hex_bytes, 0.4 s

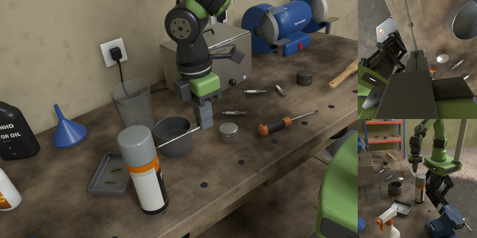R -3 381 524, 3 100 1, -46 0 89, 6. Camera 551, -9 57 82, 99 15 0

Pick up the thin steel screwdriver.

8198078BF7FF9797FFF15
